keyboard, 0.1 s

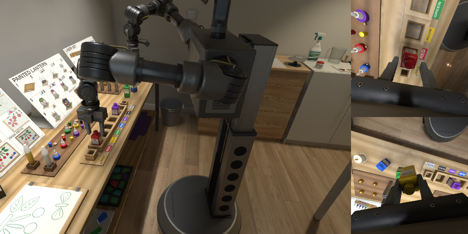R -229 446 1250, 0 100 0, 38 0 -92, 35. L -323 578 752, -1 100 0, 99 1 -11, 50. Base. Camera 668, 3 54 84, 100 -5 0

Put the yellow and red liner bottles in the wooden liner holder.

R> a5 f4 s27 q4 x11 L> d8 r11 s19
